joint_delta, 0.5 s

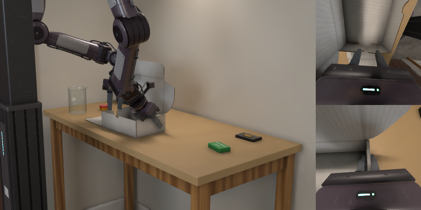R joints 14 22 -85 68 33 -37 54, 406 -82 34, 67 2 -74, 13 -99 9, 14. L joints -7 7 -13 83 -37 -78 -33, 338 140 75, -11 -1 -99, -99 -13 11, 43. Torso joints 935. Base. Camera -510 -1349 450, 57 79 -21, 81 -59 0

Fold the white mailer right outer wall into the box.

R499471500447494513506515 L506500498478503509497502 T498 B500500500
